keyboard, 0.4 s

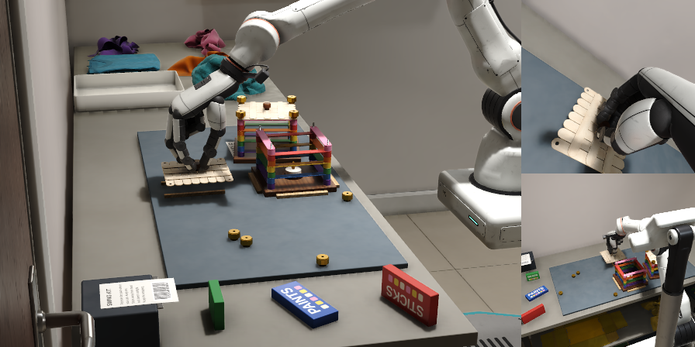R -131 628 1721, -1 100 1, -98 -1 -18, 6, tips 22 55 176, 34 82 178, 8 82 177, -14 60 79, -31 60 72. Base. Camera 711, 0 36 93, 100 0 0

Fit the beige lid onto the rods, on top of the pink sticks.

> d70 r76 w22 q1 x6
